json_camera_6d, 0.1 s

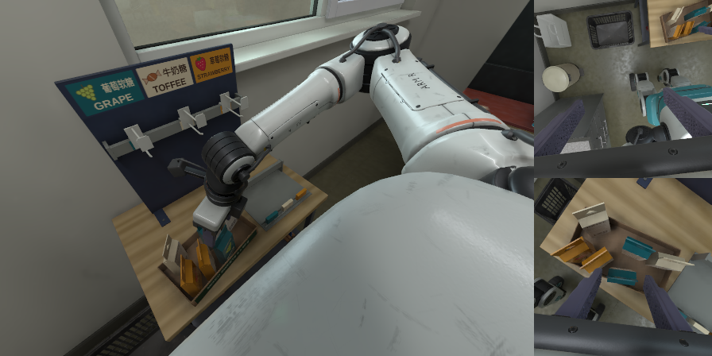R -120 124 496, -25 59 77, 36 -68 64, 68. L -324 91 -94, 0 68 73, 72 -50 47, 128. Base. Head -44 47. Camera 620, 0 -69 -73
{"right": {"position": [-0.120, 0.124, 0.496], "rotation": [-0.901, -0.432, 0.045, 0.358, -0.680, 0.640], "gripper": 0.068}, "left": {"position": [-0.324, 0.091, -0.094], "rotation": [-0.690, -0.528, 0.496, 0.724, -0.503, 0.472], "gripper": 0.128}, "base": [0.000, 0.000, 0.000], "head": [-0.760, 0.816]}

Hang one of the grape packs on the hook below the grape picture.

{"right": {"position": [-0.119, 0.137, 0.510], "rotation": [-0.903, -0.426, 0.055, 0.358, -0.676, 0.644], "gripper": 0.068}, "left": {"position": [-0.324, 0.091, -0.094], "rotation": [-0.690, -0.528, 0.496, 0.724, -0.503, 0.472], "gripper": 0.128}, "base": [0.000, 0.000, 0.000], "head": [-0.760, 0.815]}
